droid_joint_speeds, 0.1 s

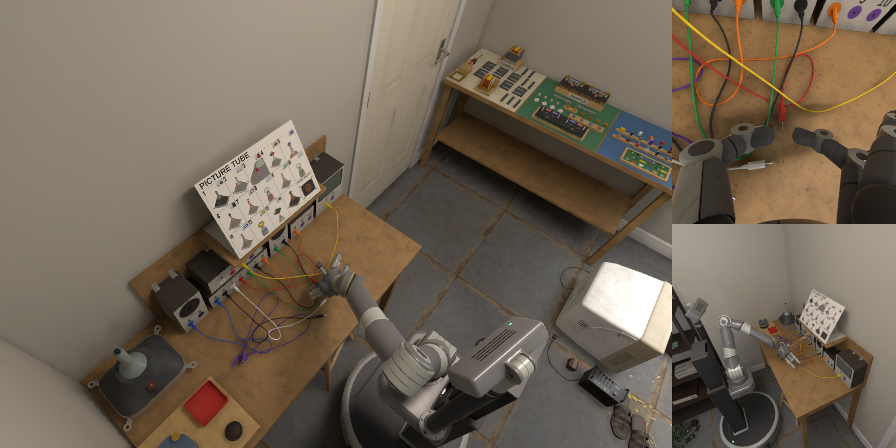R joints -88 35 -95 137 68 29 24, 555 2 64, 57 -14 -81, -8 -99 12, 21, tips 0 -23 158, 30 125 157, 0 21 160, -30 122 159. Torso joints 532. Camera 117 593 1460, 33 -49 -81, -77 -63 7

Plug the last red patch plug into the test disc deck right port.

[0.30, -0.22, 0.37, 0.08, 0.51, -0.33, -0.43, 0.86, 0.000, 0.000, 0.000, 0.000, 0.000, 0.000, 0.000, 0.000, 0.000, 0.000, 0.000, 0.000, 0.000]
